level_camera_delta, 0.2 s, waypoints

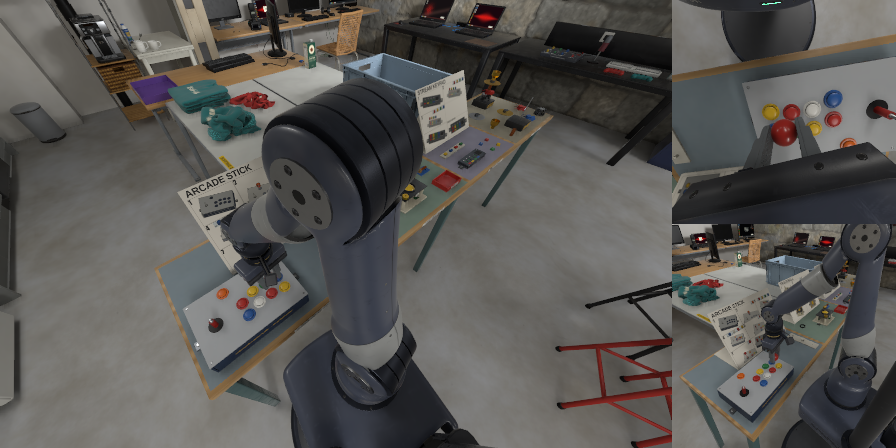R -173 580 297, 2 100 0, -66 1 -75, 33. Camera 711, 0 77 64, 100 0 0

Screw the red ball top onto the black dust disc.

R459495475500483501494
